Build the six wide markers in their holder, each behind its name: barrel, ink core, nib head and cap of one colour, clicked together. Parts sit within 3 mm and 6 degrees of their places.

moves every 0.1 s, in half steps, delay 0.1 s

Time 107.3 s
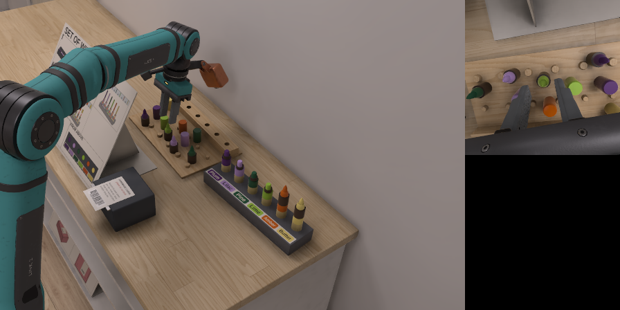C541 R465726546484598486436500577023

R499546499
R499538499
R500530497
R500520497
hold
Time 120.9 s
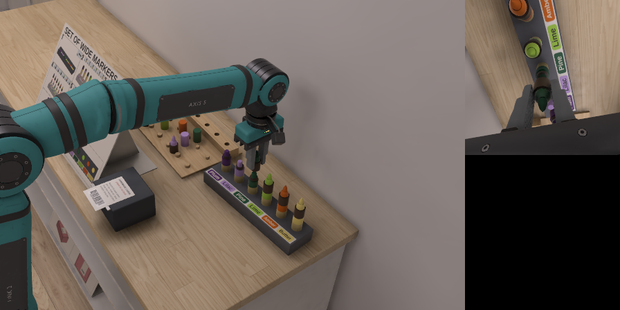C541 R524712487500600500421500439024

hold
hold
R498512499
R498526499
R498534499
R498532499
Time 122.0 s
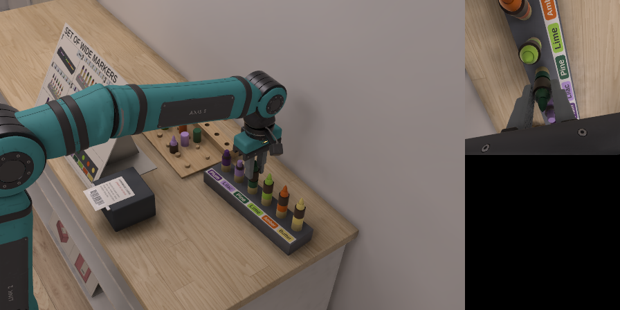C541 R524720487500600500421500439024

R498530499
R498528499
hold
hold
R498508499
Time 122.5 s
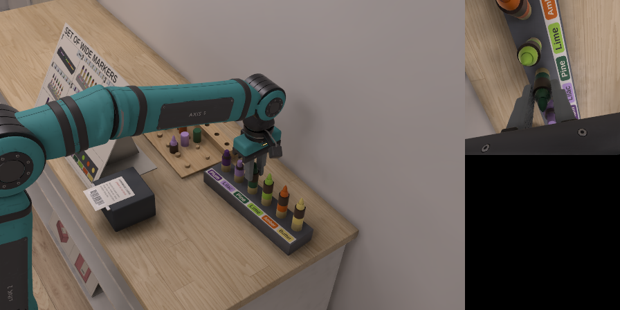C541 R524721487501600500421501439024

R498500499500500500514
R498498499
R498494499500500500500
R497490498
hold
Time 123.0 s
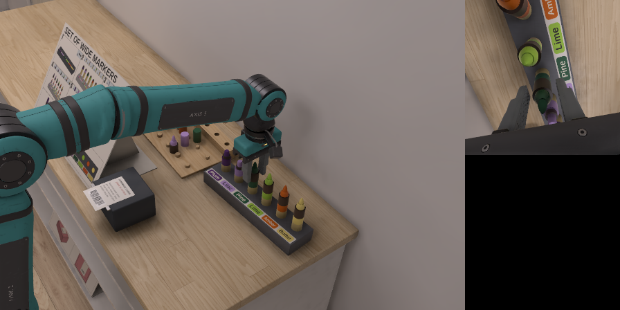C541 R524721487500600500421500439038

hold
R498466499
R498434499
R498406499
R496402499
R479424507500504500500
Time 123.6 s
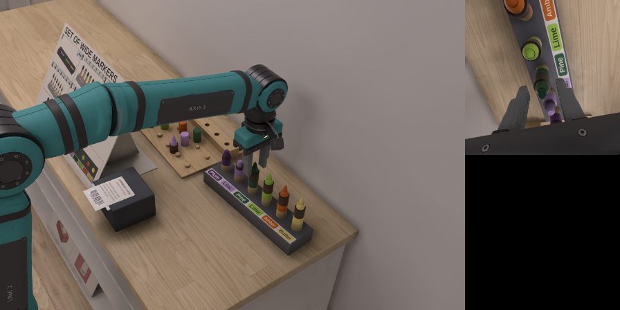C541 R524711487500600500421500439038

R459452514498510499500
R436482524497524498500
R422500531495536496500
R421508532495544497500
R425510533495548497495
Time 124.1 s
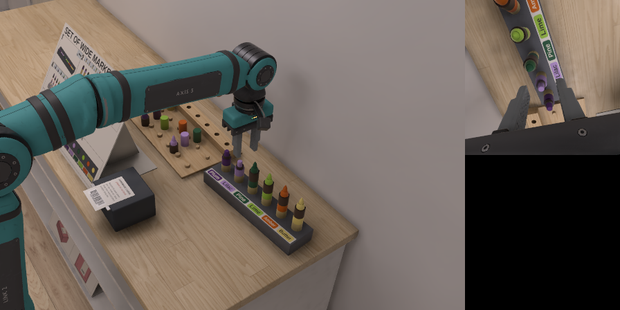C541 R514704491501600498413500450038

R432512531495548497500
R439510531495548497500
R443510531494548500500
R446510531494548500500
R448510532494550500500
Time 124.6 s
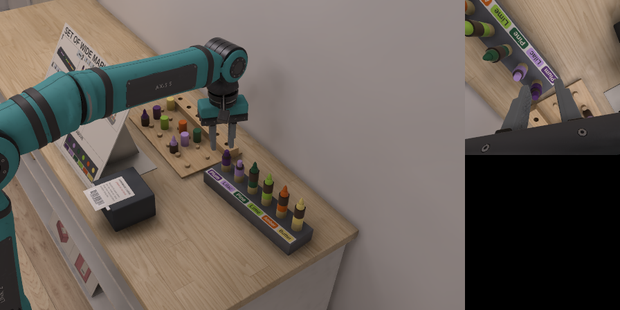C541 R502707497502600493402500482033

R451510534494550499500
R454510533494550499500
R454510534494548500500
R454510535494548502500
R455510538494548502500
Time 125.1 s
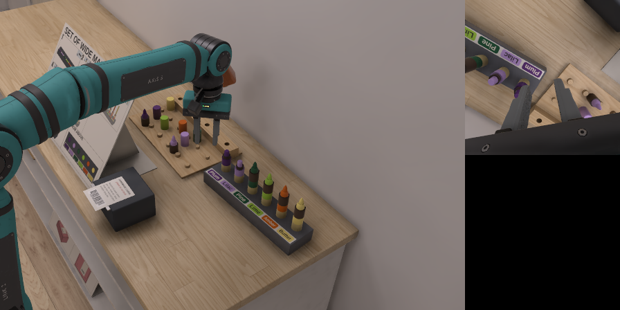C541 R492710504499599489401501516033

R455510541494548503500
R456510542495548503500
R454512544495548504500
R455512547495548504500
R453516554494548502500
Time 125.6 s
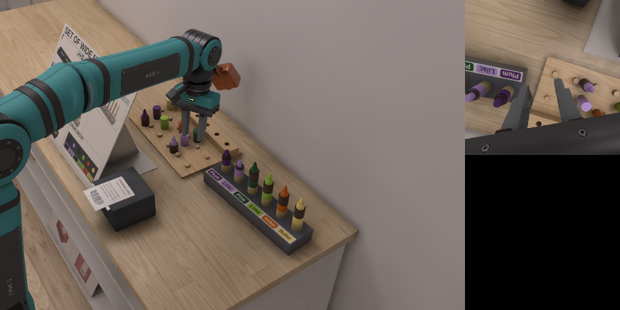C541 R483712513492599486412500548033

R453520559495548503500
R449528571496546505500
R449538578496542505500
R455548570498530504500
R468552551
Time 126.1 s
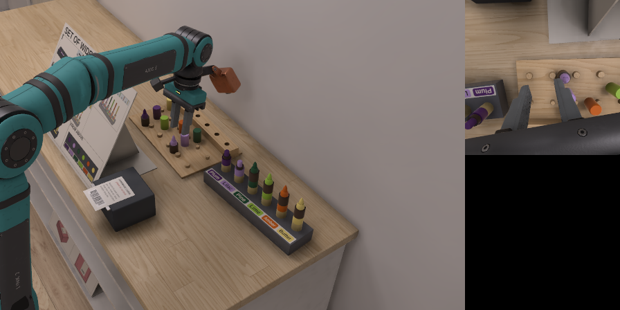C541 R473718527485598486432501574033

R481538529
hold
R497506503
hold
hold
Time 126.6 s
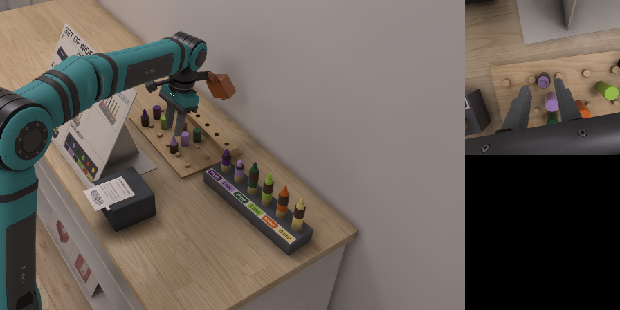C541 R470724532484598486436500577033

hold
R500496497
hold
R501494496
hold
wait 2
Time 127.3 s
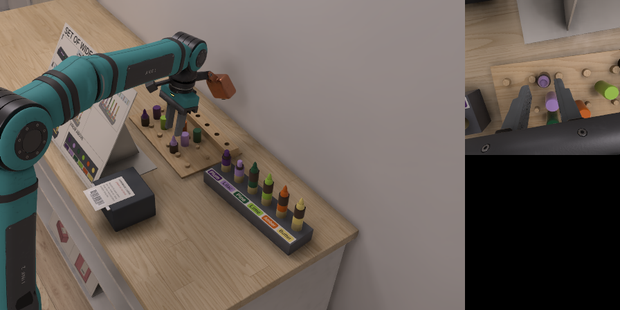C541 R470724532484598487436500577033

hold
R500516497
R500532497500500500490
R500546497
R500546497
R500540497
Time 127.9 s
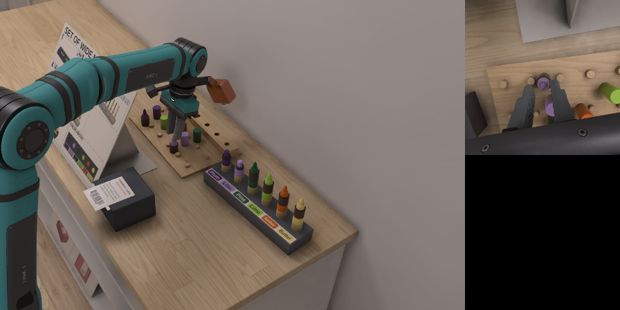C541 R471730532484598486436500577023

R500530497
R500518497
hold
hold
R499498499500500500477
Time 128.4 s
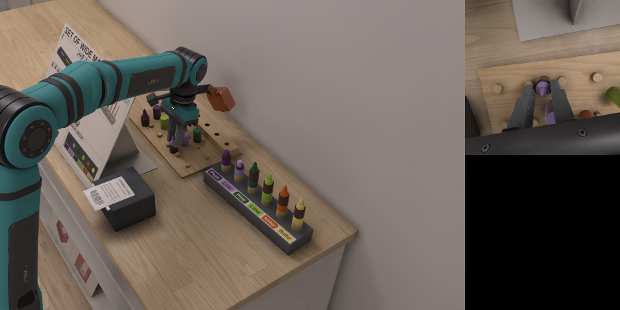C541 R471735532484598486436500577023

hold
hold
hold
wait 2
R500470497
R500438494
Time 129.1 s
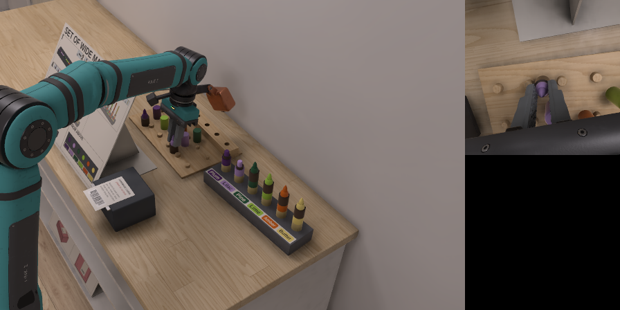C541 R470734532484598486436500577017

R506398486
R509376475500496500500
R520374458500484500500
R528384445500472500500
R533408436500462500500
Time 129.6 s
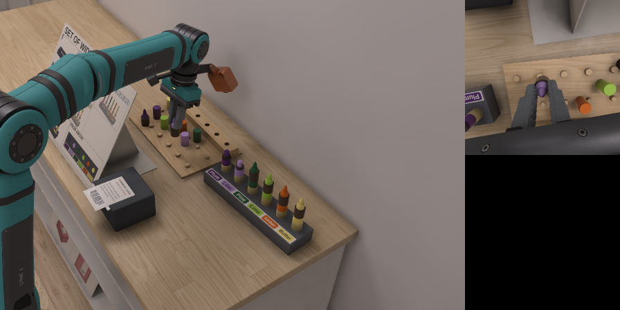C541 R473712527485598486431500572017

R536434438500456500500
R536454442500454500500
R536470447500452500500
R535480452500452500500
R534486456500452500500
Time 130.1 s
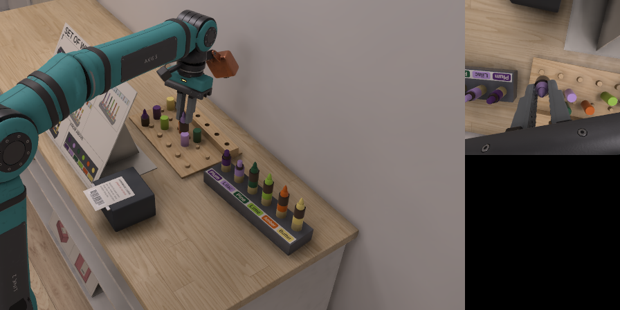C541 R480703516490598482412500547017

R535490460499452498500
R536492463499452498500
R537494466499452498500
R538494466500454500500
R538494467500454500500
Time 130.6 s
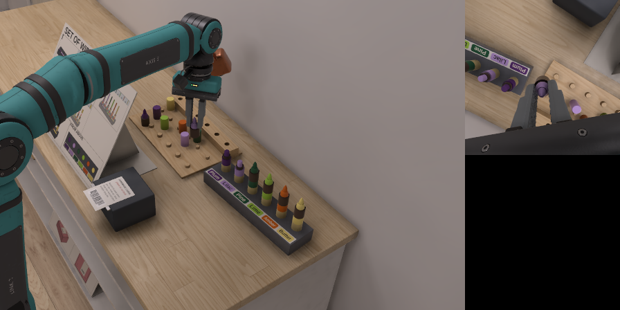C541 R488702509497598479401500515017

R541494470500454500500
R540494470500452500500
R542494473500452500500
R547496472500452500500
R549496474500454500500
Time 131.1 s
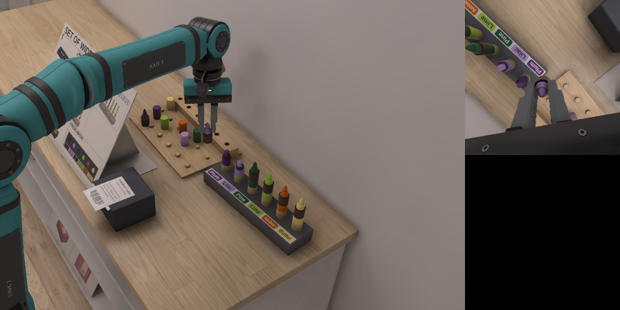C541 R496701503504598480402500482017

R553498474500454500500
R558500474501454498500
R568506475501454498500
R573514477501456498500
R566526479498468499500
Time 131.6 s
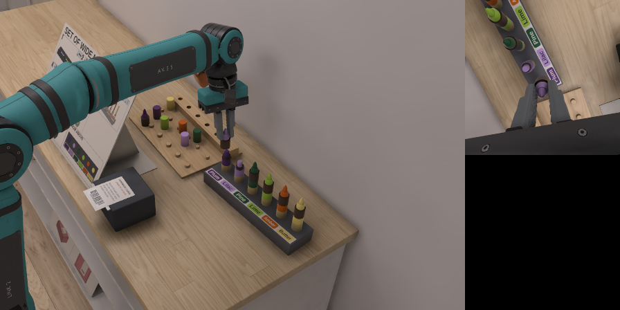C541 R509702499510598482413500451017

R553536483
R533530490
hold
hold
hold
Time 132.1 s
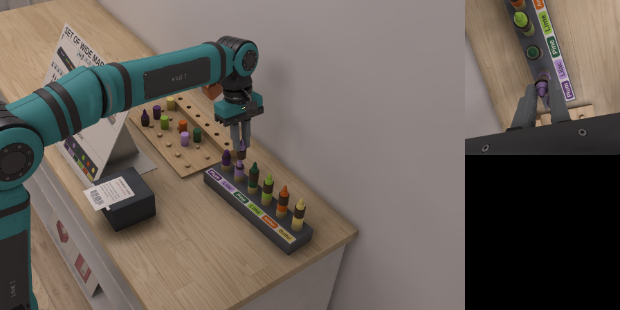C541 R516707497512598482417500444017

hold
hold
R498500499502500501500
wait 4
R497512500
R497524500500500503500
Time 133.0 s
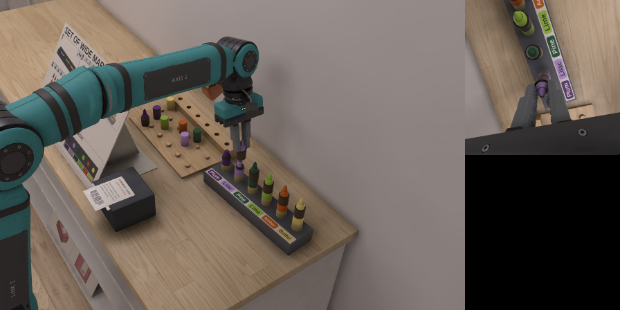C541 R516708497511598483417500444017

R497534500
R498532499
R498528499
R498526499
R498524499
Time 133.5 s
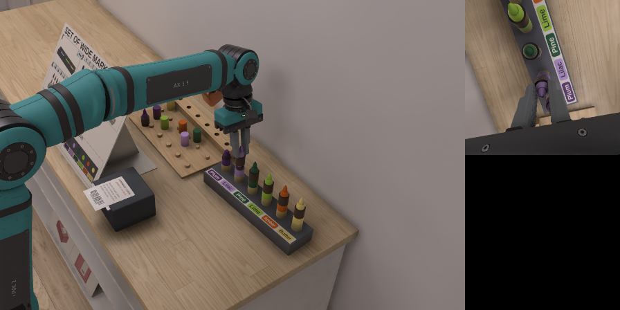C541 R516714497510598483417499444017

R498522499
R500526497
R500532497
hold
R500522497
